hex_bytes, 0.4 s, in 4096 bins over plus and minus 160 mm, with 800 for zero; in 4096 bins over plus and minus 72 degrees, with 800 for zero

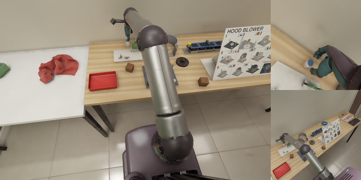R -52 565 793, 1 100 0, -13 0 99, 41, tips 15 18 124, 24 74 126, 6 75 125, -10 40 66, -21 39 60. Base. Camera 646, 0 86 52, 100 0 0

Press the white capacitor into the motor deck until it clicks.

81E805974800800800928800800800800800800800800800800800800800800800800800800
